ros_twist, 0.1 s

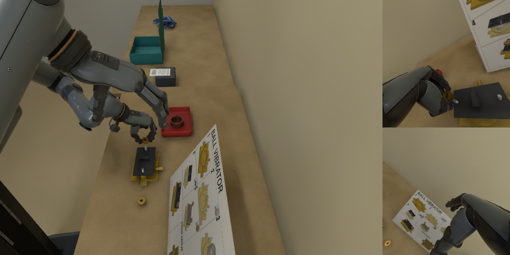R 483 -148 473, 0 0 -100, 100 0 0, 96, tips 17 -13 122, 29 106 123, 6 107 125, -18 107 121. L 463 163 99, 0 -1 -100, -94 -34 1, 19, tips 17 -28 123, 25 -65 125, 6 -64 125, -13 -42 57. Base. Camera 552 -531 778, 9 73 -68, 99 -13 -1

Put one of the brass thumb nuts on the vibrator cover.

right_twist: {linear: {x: 0.000, y: 0.000, z: 0.000}, angular: {x: 0.00, y: 0.00, z: 0.00}}
right_gripper: {position: 0.096}
right_thumb: {thumb_x: 0.000, thumb_y: 0.000, thumb_z: 0.000}
right_index: {index_x: 0.000, index_y: 0.000, index_z: 0.000}
right_middle: {middle_x: 0.000, middle_y: 0.000, middle_z: 0.000}
right_ring: {ring_x: 0.000, ring_y: 0.000, ring_z: 0.000}
left_twist: {linear: {x: -0.008, y: -0.004, z: -0.020}, angular: {x: 0.00, y: 0.00, z: 0.00}}
left_gripper: {position: 0.005}
left_thumb: {thumb_x: 0.000, thumb_y: 0.000, thumb_z: 0.000}
left_index: {index_x: 0.000, index_y: 0.000, index_z: 0.000}
left_middle: {middle_x: 0.000, middle_y: 0.000, middle_z: 0.000}
left_ring: {ring_x: 0.000, ring_y: 0.000, ring_z: 0.000}
cmd_vel: {linear: {x: 0.000, y: 0.000}, angular: {z: 0.00}}
